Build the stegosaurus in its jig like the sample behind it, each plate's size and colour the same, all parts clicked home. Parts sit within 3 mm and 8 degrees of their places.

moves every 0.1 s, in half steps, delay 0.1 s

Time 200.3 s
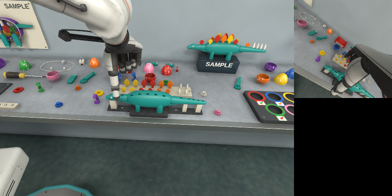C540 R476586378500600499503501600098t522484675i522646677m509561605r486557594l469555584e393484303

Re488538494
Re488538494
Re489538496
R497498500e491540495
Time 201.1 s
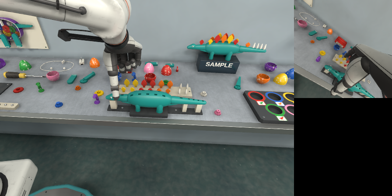C540 R476586378500600499503501600098t522484675i522646677m509561605r486557594l469555584e389501301

Re495540497
Re495540497
Re496540498
Re496540498
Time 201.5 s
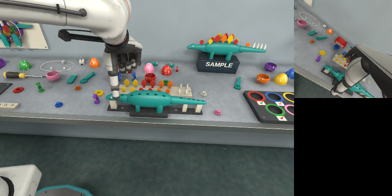C540 R476586378500600499503501600098t522484675i522646677m509561605r486557594l469555584e387510300

Re497538500
Re499532498
Re499526498
R497502500e499520498
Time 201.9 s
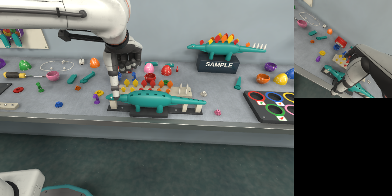C540 R476586378500600499503501600098t522484675i522646677m509561605r486557594l469555584e387517300

Re500518500
hold
Re500510500
hold
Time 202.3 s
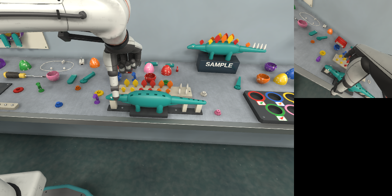C540 R476586378500600499503501600098t522484675i522646677m509561605r486557594l469555584e387520300

hold
hold
hold
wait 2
R512500519501504492500t500510501i500494501
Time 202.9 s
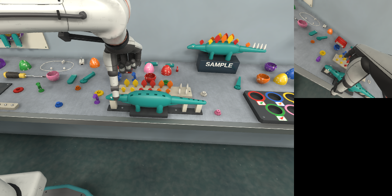C540 R476586378500600499503501600098t522484675i522646677m509561605r486557594l469555584e387521300

R529500541504506482500t500516501i500489501
R540502560506506472500t500516501i500489500
R546502568508508468500t500513500i500493499
R547504573507508467500t500513500i500492499
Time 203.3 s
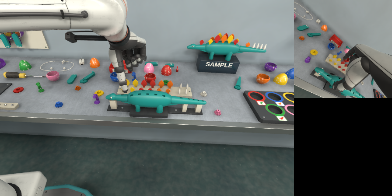C540 R485587390517599501508498600073t522503677i522632678m509561605r486557594l469555584e388521302

R546508568507508467500t500514500i500488500
R533522548506506475500t500513500i500488500
R514530525506504485500t500511500i500488500
R505522509504502492500t500510500i500488500
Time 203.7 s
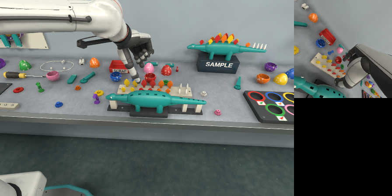C540 R493591401533594502512493599049t522520677i522618678m509561605r486557594l469555584e390521305

R500508503t500509500i500488500
Rt500508500i500488500
Rt500509500i500488500
Rt500509500i500488500
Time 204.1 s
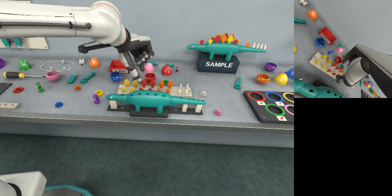C540 R494592401534594503512492599030t522531677i522602678m509561605r486557594l469555584e389521304

Rt500510500i500488500
Rt499510500i500488500
Rt499510500i500489500
Rt500510500i500494500
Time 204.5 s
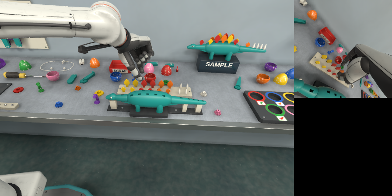C540 R494592401534594503512492599010t521543677i522587679m509561605r486557594l469555584e389521304

Rt501507498i501491497m500501499r500500499
Rt500499500i500499500m500501500r499500500
Rt500501500i500498500r499500500
Rt501516495i502486495m500500498r500500498l501501498
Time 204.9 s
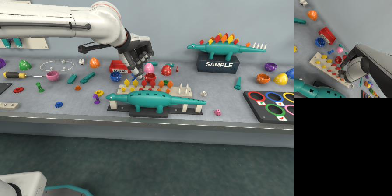C540 R494592401534594503512492599004t521547676i522582678m509562605r485557594l469555584e389521304

Rt500500501i500501500m500500501r501500500l501500500
Rt500497502
R499500498r500500501
R499524498t500499500
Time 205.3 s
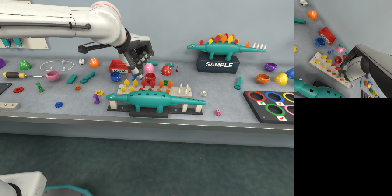C540 R494593401534594503512492599001t521550677i523582678m509562606r486557594l470555584e389521304

R498554497
R498568497
R499562498
R499542498
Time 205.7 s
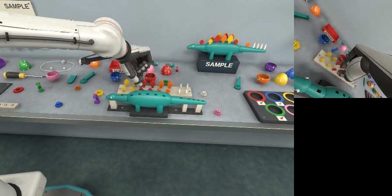C540 R493605401534594503512492599001t522550676i523583678m509562606r486557594l470555584e391522306

hold
hold
hold
hold
R498514501
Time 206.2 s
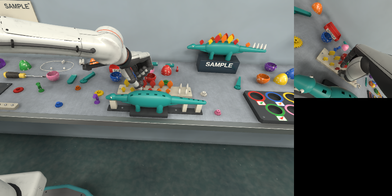C540 R493607401534594503512492599001t522550676i523583678m509562606r486557594l470555584e391522306

R498528504t500502500i500499500
R498522504500498500500t500505500i500496500
hold
Rt500504500i501496500
